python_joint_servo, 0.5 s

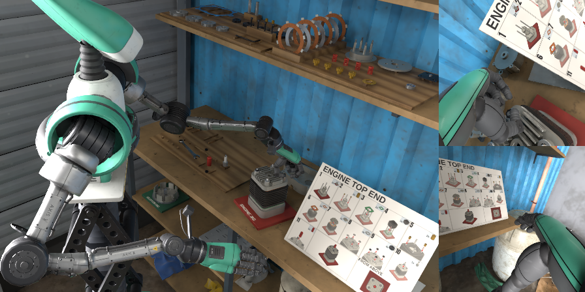R joints -42 36 9 129 -3 -25 67, 383 -295 165, 51 29 -81, 84 -38 39, 96, tips 15 -21 118, 21 115 119, 4 116 120, -12 116 116, -28 111 97. L joints 43 11 -37 71 17 -68 25, 615 81 168, -1 2 -100, -99 12 1, 9, tips 19 -29 107, 18 -62 107, 7 -44 74, -10 -40 66, -21 -39 60. Torso joints 445. Base. Camera 185 -1098 1038, 13 84 -52, 99 -12 5
right.servo_j([-0.725, 0.623, 0.156, 2.254, -0.047, -0.441, 1.175])
right.gripper.move(0.096)
right.move_thumb(0.015, -0.021, 0.118)
right.move_index(0.021, 0.115, 0.119)
right.move_middle(0.004, 0.116, 0.120)
right.move_ring(-0.012, 0.116, 0.116)
right.move_little(-0.028, 0.111, 0.097)
left.servo_j([0.750, 0.190, -0.647, 1.235, 0.292, -1.192, 0.428])
left.gripper.move(0.009)
left.move_thumb(0.019, -0.029, 0.107)
left.move_index(0.018, -0.062, 0.107)
left.move_middle(0.007, -0.044, 0.074)
left.move_ring(-0.010, -0.040, 0.066)
left.move_little(-0.021, -0.039, 0.060)
torso.move(0.445)
base.move(0.000, 0.000, 0.000)

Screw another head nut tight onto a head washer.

right.servo_j([-0.727, 0.620, 0.155, 2.260, -0.051, -0.446, 1.174])
right.move_ring(-0.012, 0.115, 0.117)
right.move_little(-0.028, 0.113, 0.096)
left.servo_j([0.678, 0.289, -0.647, 1.394, 0.321, -1.227, 0.451])
left.gripper.move(0.008)
left.move_thumb(0.017, -0.031, 0.106)
left.move_index(0.018, -0.063, 0.108)
left.move_ring(-0.010, -0.041, 0.066)
base.move(0.000, 0.000, 0.001)
